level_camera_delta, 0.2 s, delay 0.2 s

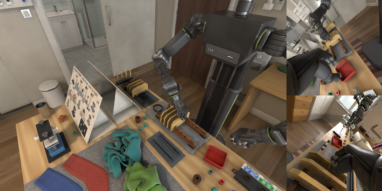R 203 638 564, 3 100 -1, 60 -3 -80, 3, tips 12 30 105, 21 45 106, 4 46 105, -8 36 47, -17 34 46. L 401 574 351, 0 100 -1, 76 0 -65, 24, tips 13 -21 104, 20 -58 106, 5 -57 105, -8 -34 55, -18 -32 50. Base. Camera 734, -1 65 76, 100 2 0

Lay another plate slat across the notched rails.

R500498500500500500499t500499500i500501500m500501500r500500500l500500501 L500500500500500500501t500500500m500500500l500500500 B500500500
